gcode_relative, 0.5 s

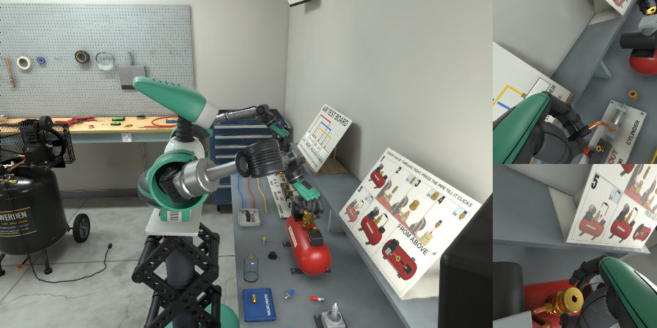R 487 -90 204, -1 0 -100, 77 -64 -1, 44, tips 14 18 125, 23 76 126, 6 77 125, -10 40 66, -22 39 60. L 443 351 302, 1 0 -100, -87 50 -1, 8, tips 15 -35 123, 23 -58 125, 6 -58 125, -10 -43 56, -22 -42 51. Base. Camera 184 -1119 818, 6 93 -37, 100 -6 0

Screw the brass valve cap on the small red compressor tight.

T1 G91 G1 X-1.1 Y0.8 Z0.0 A0.4 B0.0 C56.7 S33.5
T1 M100 (thumb) 0.8 6.0 -0.1
T1 M100 (index) 0.0 -5.9 0.0
T1 M100 (middle) 0.0 -5.1 0.6
T2 G91 G1 X0.0 Y0.0 Z0.0 A0.0 B0.0 C0.0 S0.0
